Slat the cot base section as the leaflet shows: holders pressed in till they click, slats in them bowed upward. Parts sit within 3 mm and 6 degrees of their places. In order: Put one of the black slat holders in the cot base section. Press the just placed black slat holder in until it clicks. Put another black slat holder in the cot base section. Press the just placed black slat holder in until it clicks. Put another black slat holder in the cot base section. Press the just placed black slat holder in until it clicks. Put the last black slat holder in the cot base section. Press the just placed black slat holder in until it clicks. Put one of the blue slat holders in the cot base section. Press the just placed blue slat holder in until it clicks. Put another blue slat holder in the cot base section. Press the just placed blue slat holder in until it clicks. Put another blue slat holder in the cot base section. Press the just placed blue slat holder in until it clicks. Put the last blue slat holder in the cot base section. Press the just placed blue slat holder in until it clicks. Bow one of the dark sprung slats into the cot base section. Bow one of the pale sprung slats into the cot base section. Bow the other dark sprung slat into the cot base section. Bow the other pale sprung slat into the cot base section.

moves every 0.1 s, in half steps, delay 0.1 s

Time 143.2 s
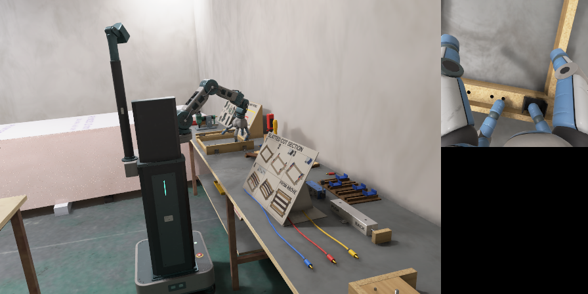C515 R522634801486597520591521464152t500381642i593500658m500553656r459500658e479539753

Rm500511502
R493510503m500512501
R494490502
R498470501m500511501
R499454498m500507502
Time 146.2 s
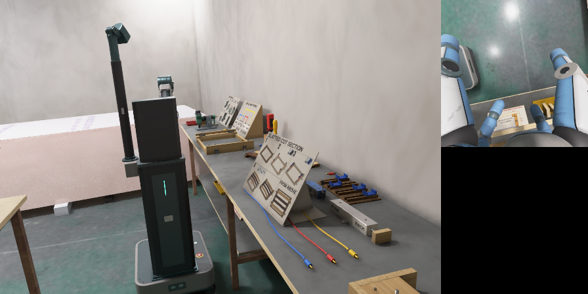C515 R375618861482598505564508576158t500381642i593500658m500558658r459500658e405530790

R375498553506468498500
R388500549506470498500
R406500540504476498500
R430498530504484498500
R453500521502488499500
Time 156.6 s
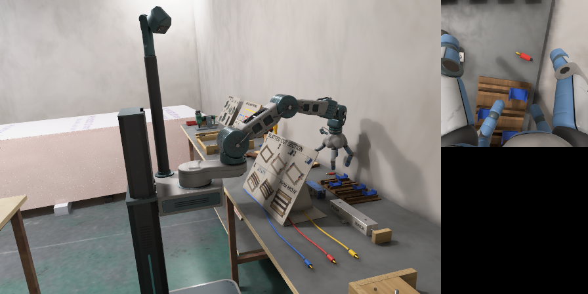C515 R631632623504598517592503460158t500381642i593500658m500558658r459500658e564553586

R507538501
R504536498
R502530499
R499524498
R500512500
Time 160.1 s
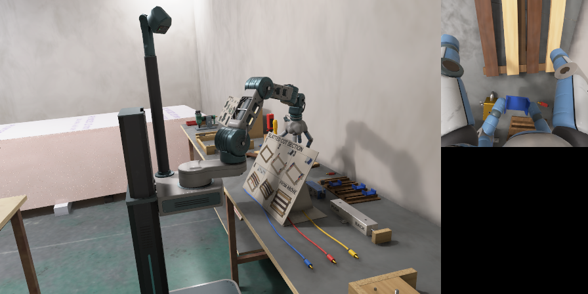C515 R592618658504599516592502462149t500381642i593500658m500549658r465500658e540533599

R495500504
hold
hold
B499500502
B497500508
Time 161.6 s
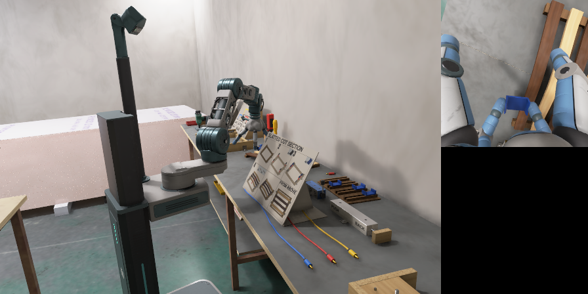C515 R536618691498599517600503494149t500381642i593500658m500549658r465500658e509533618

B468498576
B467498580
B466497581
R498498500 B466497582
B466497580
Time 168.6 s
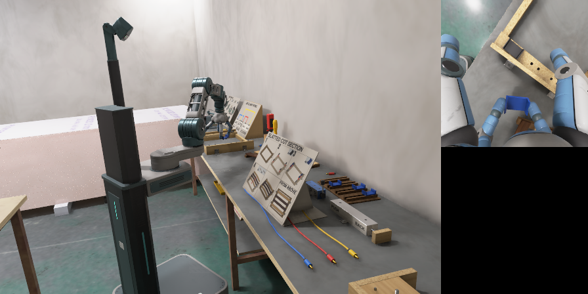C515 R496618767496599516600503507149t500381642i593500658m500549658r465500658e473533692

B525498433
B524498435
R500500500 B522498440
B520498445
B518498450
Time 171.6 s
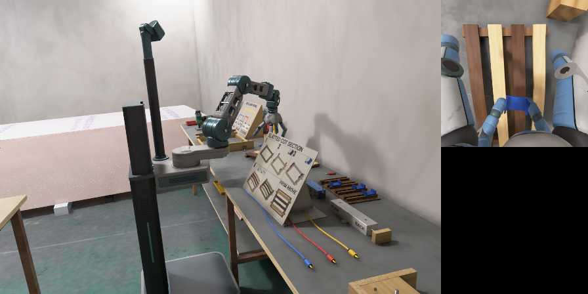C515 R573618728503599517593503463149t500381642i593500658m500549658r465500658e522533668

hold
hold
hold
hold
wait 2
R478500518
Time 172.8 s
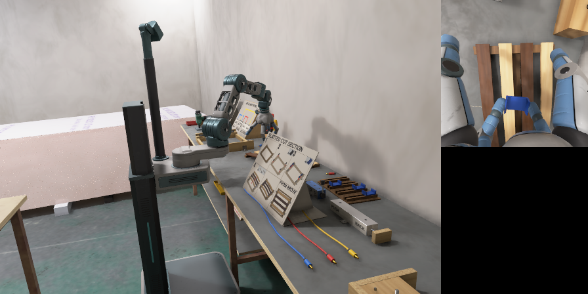C515 R560619738503599517593503463149t500381642i593500658m500549658r465500658e516531673

R402504577500498500500
R402502577
R402504577
R402504577
R404504576
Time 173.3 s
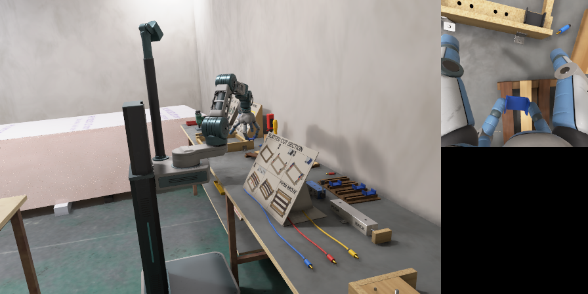C515 R534620758503599517593503464149t500381642i593500658m500549658r465500658e505530686

R404502576
R404504576
R402504577500498500500
R402506577
R406510573e455532558
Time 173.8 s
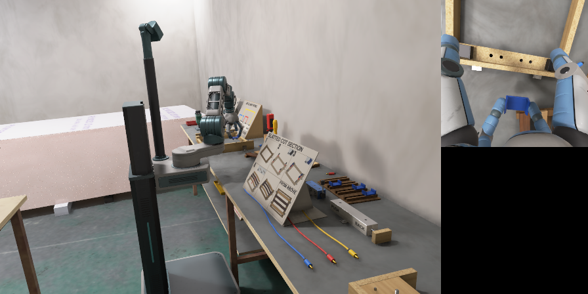C515 R508621779503599516593503464149t500381642i593500658m500549658r465500658e493534701

R429522555
R457532535
R481532516
R492524506
R497512499
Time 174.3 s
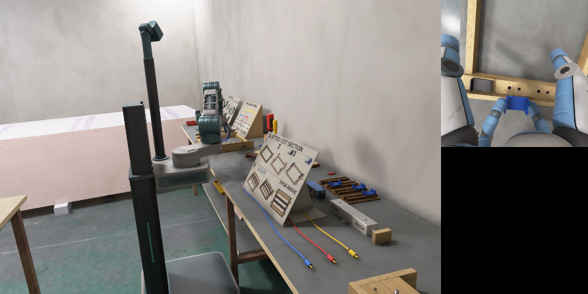C515 R492627791503599516593503464149t500381642i593500658m500549658r465500658e484541712

R500504500
R502500499
hold
hold
R497510513498502501500
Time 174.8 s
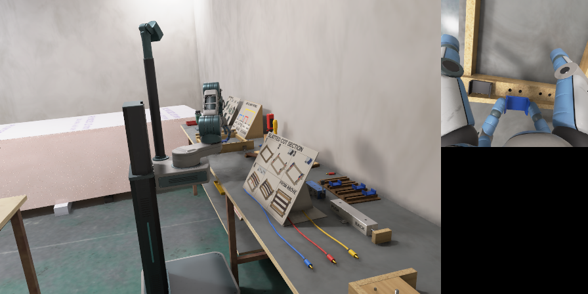C515 R492629791503599516593503464149t500381642i593500658m500549658r465500658e485541712

R497520521494504501500
R497526517
R498522505498502501500
R501514497
R500512500
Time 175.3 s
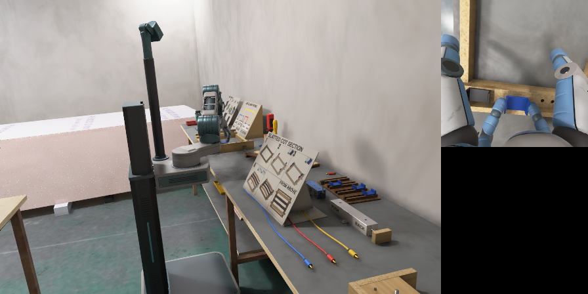C515 R491633794503599513593503462149t500381642i593500658m500549658r465500658e484545717

R498514501
R500514500
hold
hold
hold
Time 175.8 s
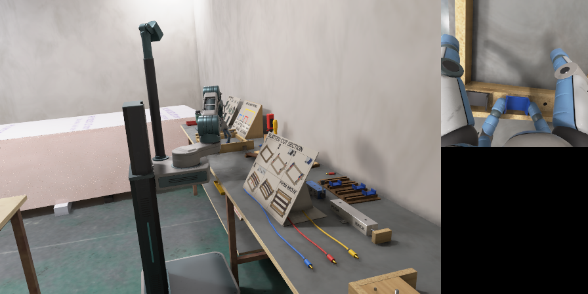C515 R491637794502599514593503462149t500381642i593500658m500549658r465500658e484547718

Rm500510500r494500500
Rm500517500r490500500
Rm500518500r488500500
Rm500510499r493500500
Rm500498500r501500500
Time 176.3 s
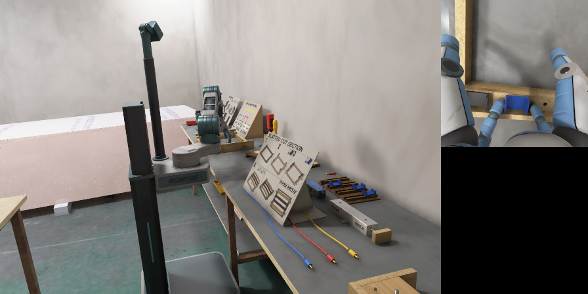C515 R491636794503599514593503462161t500381642i593500658m500563658r456500658e484547718

R499502498m500493500r505500500
Rm500493500r509500500
Rr506500500
Rr503500500
Rr499500500
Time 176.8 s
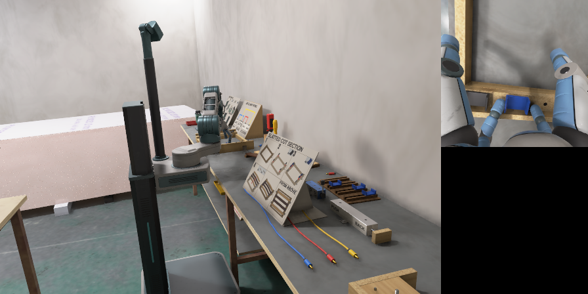C515 R491637794502599514593503462159t500381642i593500658m500559657r462500658e484547718

Rr497500500
Rr495500500
Rr494500500
Rr494500500
R500486500r496500500
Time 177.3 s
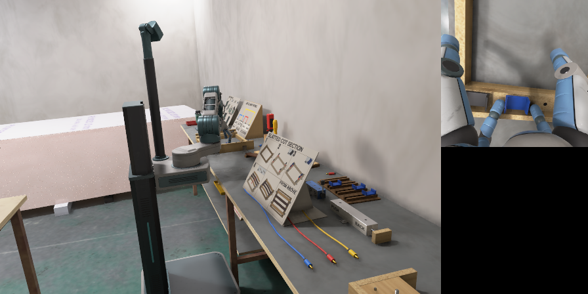C515 R491637794503599514593503462158t500381642i593500658m500558657r459500657e484547718

R500464500r499500500
R490456498503500505500r503500500
R474466493506498517500
R465480488510498524500
R463484487509498527500
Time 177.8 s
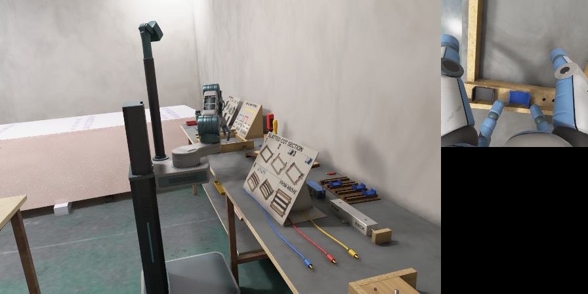C515 R488630794498599516592508463158t500381642i593500658m500558657r458500657e485543715

R467496492507498523500
R482516495
R495530498
R500530500
R502528499
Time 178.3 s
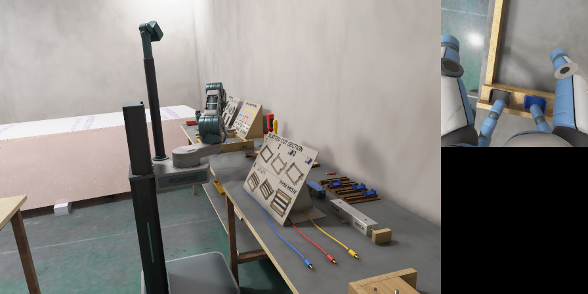C515 R482631792483596520591523465158t500381642i593500658m500558657r459500657e489542712

R502528499
R499528498
Rm500503502
Rm500503503
Rm500502503
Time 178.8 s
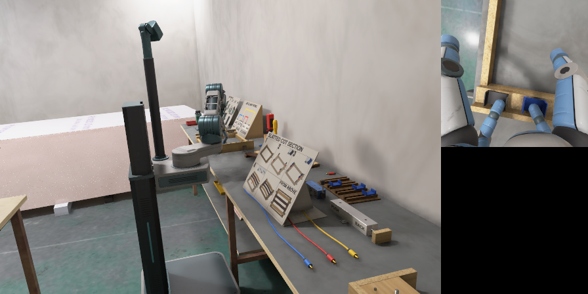C515 R483634792485597520591521464154t500381642i593500658m500554656r459500657e488543713

hold
R494518501m500503502
R494500501m500505502
R496480500m500505502
R500462500m500507502
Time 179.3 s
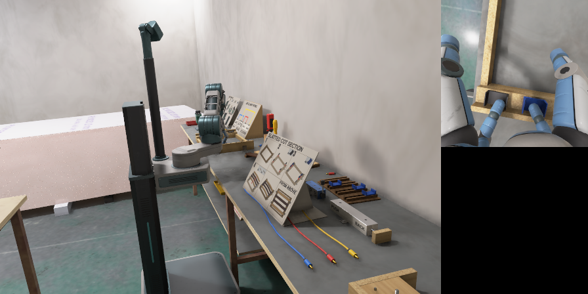C515 R482634792486597520591521464155t500381642i593500658m500556657r459500657e488543713

R507448496504502505500m500503500
R533446477504516505500m500499499
R565450455506532504500
R592464433510546502500
R601484424512552501500
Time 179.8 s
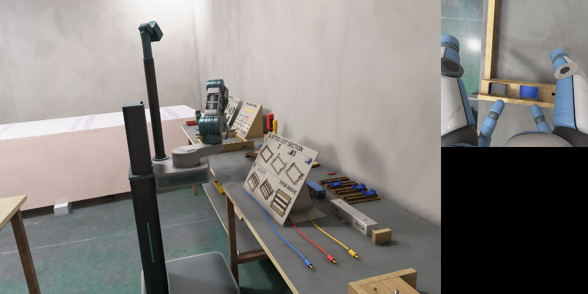C515 R489622788485596525586525455159t500381642i593500658m500559658r459500657e492536704

R604496418511554499500
R605498415512554497500e524470408
R604496411511552495500
R601496410511552495500
R598498410508552494500
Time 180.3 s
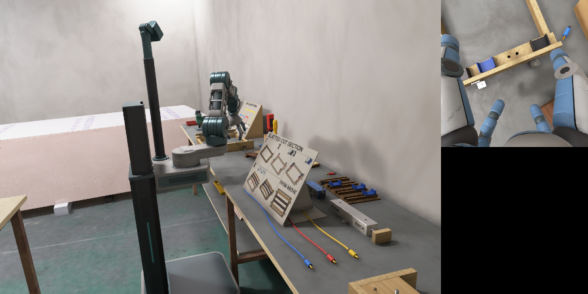C515 R517620767502592539556531423158t500381642i593500658m500558658r459500657e498526680

R596498409508552494500
R595496407507552492500
R594498405506552490500
R591498404505552488500
R589498401505552488500
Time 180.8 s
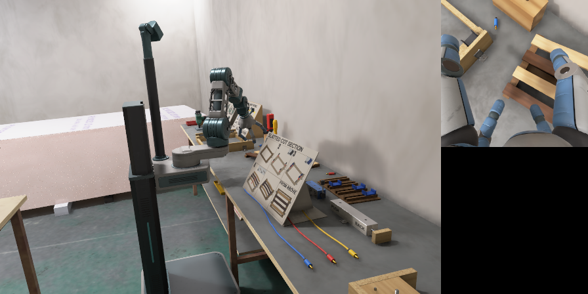C515 R543619743527588540517536408158t500381642i593500658m500558658r459500657e500521663

R587498400504552489500
R584498399501550488500
R581498398501550488500
R580498396501550488500
R579498392498550487500
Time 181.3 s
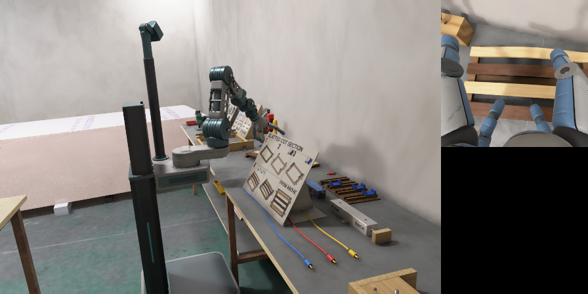C515 R566618716550583525478540411158t500381642i593500658m500558658r459500657e500519655

R577498393497550488500
R574500392497550488500
R572500391495548489500
R566498394495546489500
R562498399495544489500e528508526
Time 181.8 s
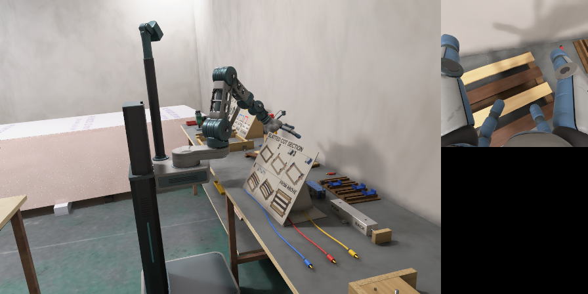C515 R587618686563577497445543428158t500381642i593500658m500558658r459500657e505521655

R559500398494542492500e529508537
R561500392492544493500e538514537
R560498386492546493500e550522529
R560498382491546491500e558528518
R558500382490544494500e564534509
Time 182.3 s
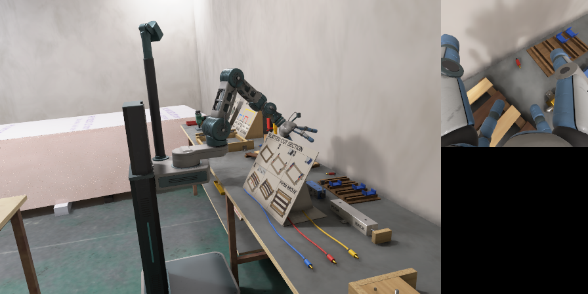C515 R603617657562572468424544453158t500381642i593500658m500558658r459500657e515524661

R557500381490542494500
R554500378489542496500
R551500377489542496500
R548500376489540496500
R547500374489540496500
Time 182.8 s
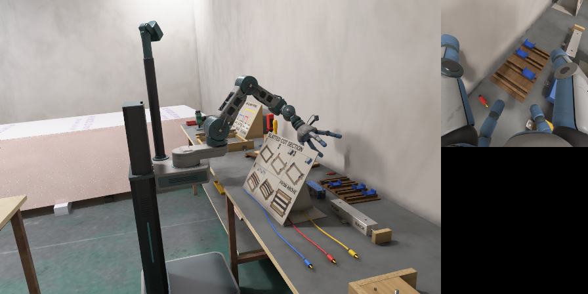C515 R617617624546566440412545482158t500381642i593500658m500558658r459500657e532535660

R543510379492536497500
R538524388493532499500
R527538418493524499500
R513550463
R505546493497502499500
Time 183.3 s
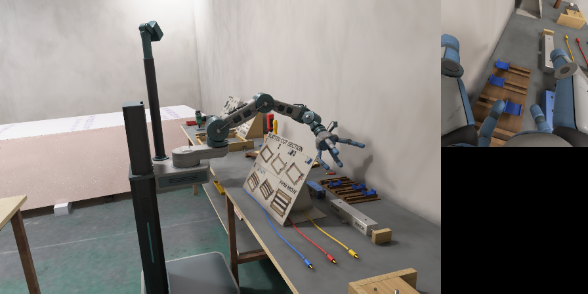C515 R627621594525561425411546508158t500381642i593500658m500558658r459500657e551558651

R503532501
R503520501
hold
R498502501
hold
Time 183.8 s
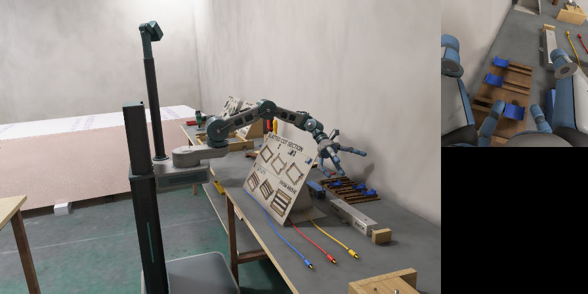C515 R627628593524560424412546508158t500381642i593500658m500558658r459500657e553564651

R500500500
Rt500508506
Rt500524515
Rt500523514
hold
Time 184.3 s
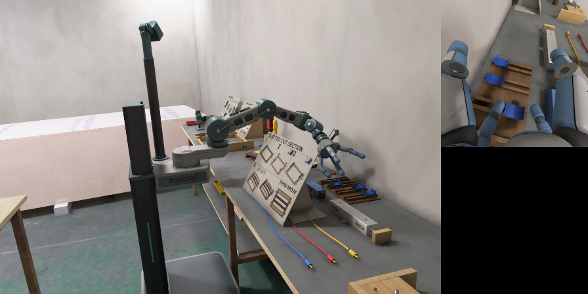C515 R627628593524560424412546508142t500397653i593500658m500558658r459500657e553563651

hold
hold
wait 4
R499518503
R496536506
R498544505
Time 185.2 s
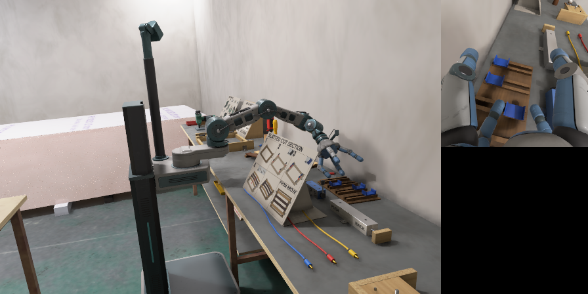C515 R627630593524560424412546508133t500406658i593500658m500558658r459500657e553564651

R499538503
R498530501
R500522500
hold
hold
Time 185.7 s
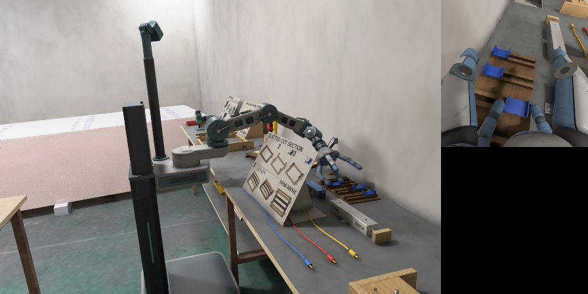C515 R627639594524560424412546508133t500406658i593500658m500558658r459500657e554569651

hold
Rm500489500r509500501
hold
Rr511500500
R500500500m500488499
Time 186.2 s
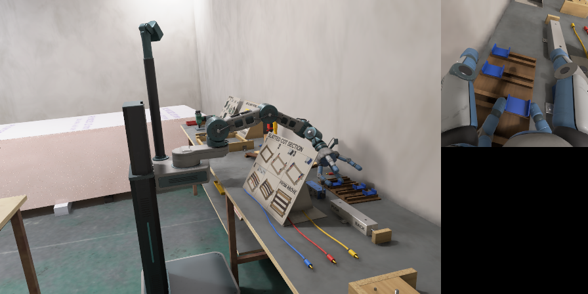C515 R627639594524560424412546508128t500406658i593500658m500553658r465500658e554569651

Rm500484498r508500498
Rm500481497r508500496
R500500500m500481496r507500496
Rm500481496r506500496
Rm500481496r509500496
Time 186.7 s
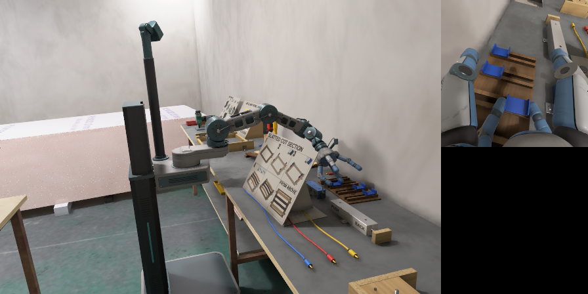C515 R627639594524560424412546508125t500406658i593500658m500550658r465500658e554569651

hold
hold
R500474500
R500446500
R500422500
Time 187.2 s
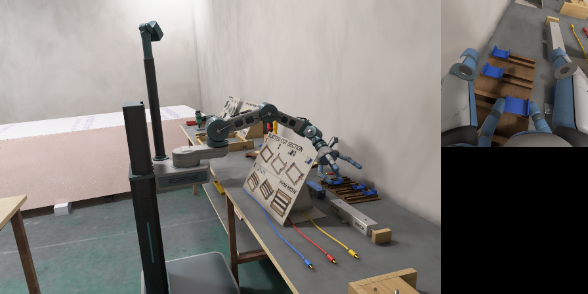C515 R627636594524560424412546508124t500406658i593500658m500549658r464500658e554568651

R499414498501498502500
R498410492500490500500
R498412483500480500500
R497420475500470500500
R497432470500464500500
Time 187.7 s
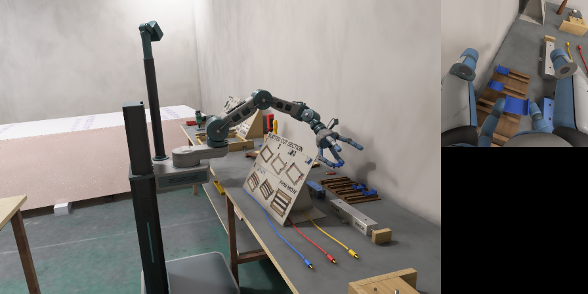C515 R627613592532560427411546498124t500406658i593500658m500549658r464500658e547551649

R496438469500462500500
R497440470502462499500e433428441
R496446473502468499500e440444445
R496456478502472499500
R499468485501480502500
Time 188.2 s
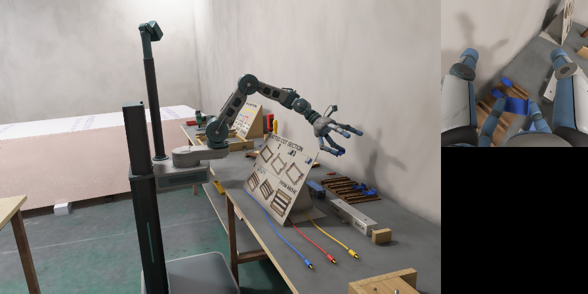C515 R626598585554560440416546471124t500406658i593500658m500549658r464500658e531530636

R500476491500486500500
R501488493
hold
hold
hold
hold
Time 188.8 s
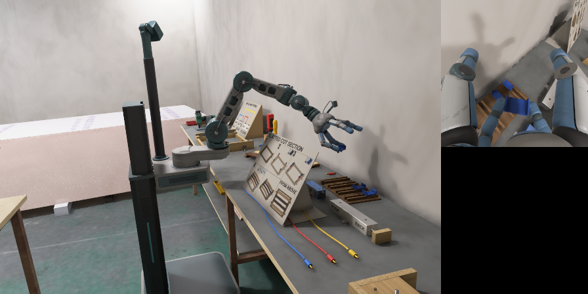C515 R626594583559560445419546464124t500406658i593500658m500549658r464500658e525527632

B499500502
B497500508
B494500517
R498498501500498500500 B490500527
R500498504 B487500536
B484499544
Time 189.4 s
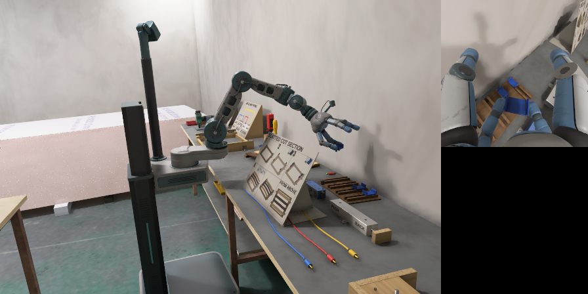C515 R626594591561560448421546460124t500406658i593500658m500549658r464500658e523526635

B481499551
R499500503 B478499557
B476499562
R498500501 B474498568
B472498573
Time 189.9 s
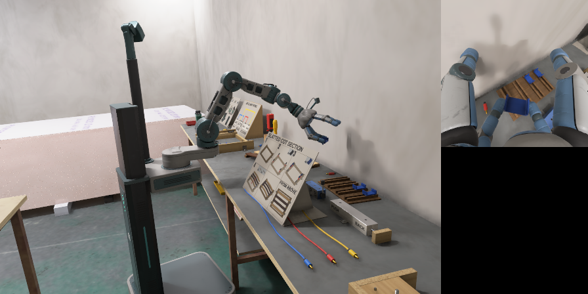C515 R620594627570560462431546444124t500406658i593500658m500549658r464500658e510526649

R498498502 B471498576
B470498578
B469498581
R500500500 B469497582
R500500500 B469497581
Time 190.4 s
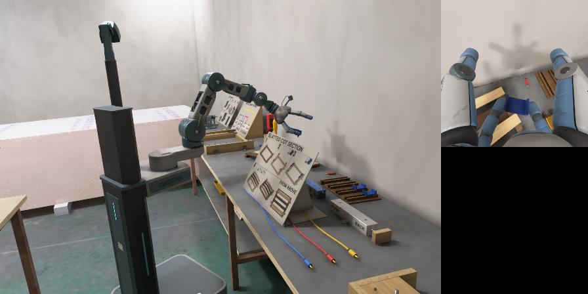C515 R598594675578560484450546427124t500406658i593500658m500549658r464500658e486526664

B470498578
B471498574
B472498573
B473498570
B476498564
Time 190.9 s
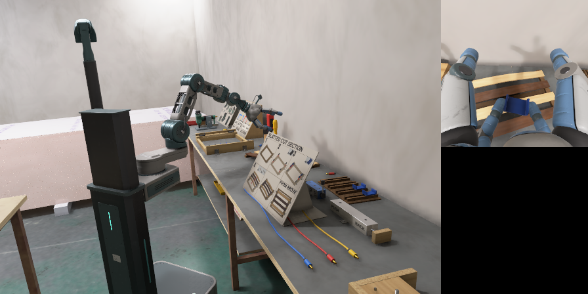C515 R562594715580560508474546415124t500406658i593500658m500549658r464500658e459526672

B478498557
R503500499 B480499550
B483499542
B487499536
R502502501 B490499528
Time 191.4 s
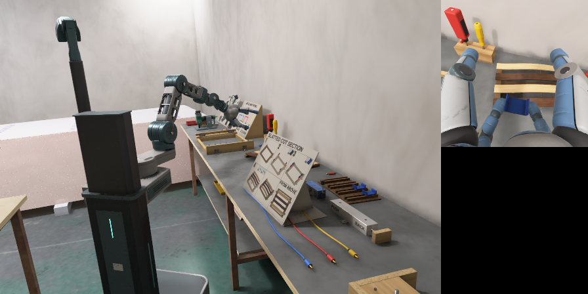C515 R531594736577560524492546412124t500406658i593500658m500549658r464500658e439526672

B493499519
R502500497 B496499510
R504500498
hold
hold
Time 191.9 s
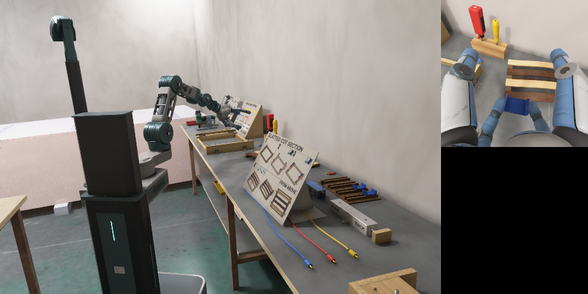C515 R521594741575560529498546411124t500406658i593500658m500549658r464500658e434526671

hold
hold
B504500502
B512500506
B522500512
B530501520
